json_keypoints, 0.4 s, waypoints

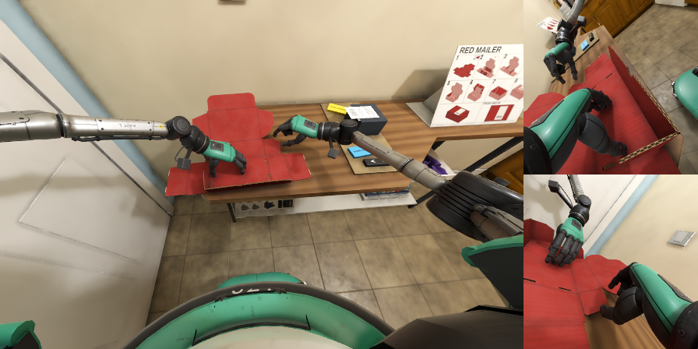R 590 -129 879, 27 60 -75, 30 69 66, 21, tips 15 21 124, 15 72 126, 6 43 75, -10 40 66, -21 39 60. L 483 70 837, 1 0 -100, -8 100 0, 82, tips 15 2 124, 21 -96 125, 4 -94 125, -13 -97 122, -28 -97 106. Base. Head -6 49. Camera 111 -8 1328, 58 -6 -81, -10 -100 1
{"right": {"points": [557.2, -201.3, 969.0, 584.0, -143.0, 865.5, 596.3, -114.6, 892.9], "thumb": [14.8, 21.4, 124.3], "index": [15.1, 72.0, 125.5], "middle": [6.1, 43.3, 74.5], "ring": [-9.8, 40.3, 66.1], "little": [-21.4, 39.0, 59.8]}, "left": {"points": [482.7, 70.0, 956.9, 479.3, 120.7, 836.8, 487.4, 19.1, 836.9], "thumb": [15.0, 2.0, 124.3], "index": [21.0, -95.8, 125.5], "middle": [4.4, -94.0, 124.8], "ring": [-12.9, -96.6, 121.8], "little": [-28.0, -96.8, 105.9]}, "base": [0.0, 0.0, 0.000], "head": [-0.098, 0.861]}

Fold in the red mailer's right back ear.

{"right": {"points": [572.1, -214.2, 958.1, 605.0, -147.3, 861.8, 618.3, -122.6, 892.5], "thumb": [14.6, 21.1, 124.4], "index": [15.4, 72.2, 125.6], "middle": [6.2, 43.2, 74.8], "ring": [-10.6, 40.4, 66.5], "little": [-21.1, 38.7, 59.5]}, "left": {"points": [483.7, 68.4, 948.5, 478.7, 123.8, 830.0, 487.0, 19.6, 827.1], "thumb": [14.9, 1.7, 124.8], "index": [21.0, -96.0, 125.4], "middle": [3.4, -98.6, 127.3], "ring": [-12.9, -96.4, 121.8], "little": [-28.0, -97.3, 105.5]}, "base": [0.0, -0.1, 0.000], "head": [-0.088, 0.857]}
